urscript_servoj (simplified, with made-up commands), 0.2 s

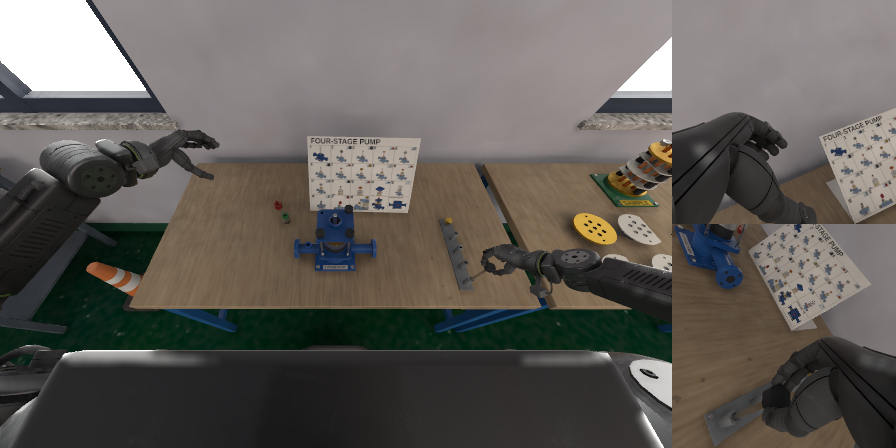R joints 47 87 -96 93 147 -14 -80, 374 -457 963, 0 0 -100, 86 50 0, 21, tips 13 21 104, 20 54 105, 5 55 106, -8 34 51, -17 33 45. L joints 7 69 -2 120 69 -41 37, 515 280 1244, 30 -50 -82, -94 0 -34, 65, tips 12 0 104, 18 -78 105, 3 -78 105, -11 -79 102, -23 -80 90. Torso joints 932. Base. Head 0 57. Camera 122 -1 1588, 54 0 -84, 0 -100 0
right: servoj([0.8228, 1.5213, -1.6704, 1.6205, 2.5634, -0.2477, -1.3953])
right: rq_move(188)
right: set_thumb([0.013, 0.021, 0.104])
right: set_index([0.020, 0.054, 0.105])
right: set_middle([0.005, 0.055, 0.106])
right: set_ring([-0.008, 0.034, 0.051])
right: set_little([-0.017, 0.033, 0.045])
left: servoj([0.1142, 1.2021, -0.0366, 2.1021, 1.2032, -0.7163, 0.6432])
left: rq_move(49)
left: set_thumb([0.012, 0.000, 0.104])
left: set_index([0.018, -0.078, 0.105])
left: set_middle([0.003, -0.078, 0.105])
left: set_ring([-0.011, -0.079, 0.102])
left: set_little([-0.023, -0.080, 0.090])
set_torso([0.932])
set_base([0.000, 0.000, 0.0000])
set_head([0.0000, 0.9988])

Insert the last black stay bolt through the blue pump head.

right: servoj([0.8652, 1.5769, -1.6605, 1.6821, 2.3943, -0.2753, -1.2205])
right: rq_move(236)
right: set_thumb([0.014, 0.038, 0.099])
right: set_index([0.019, 0.047, 0.103])
right: set_middle([0.005, 0.045, 0.102])
right: set_ring([-0.008, 0.034, 0.049])
right: set_little([-0.017, 0.033, 0.044])
left: servoj([0.1108, 1.2033, -0.0337, 2.1030, 1.2040, -0.7151, 0.6432])
left: set_ring([-0.011, -0.078, 0.102])
set_base([0.000, 0.000, -0.0001])
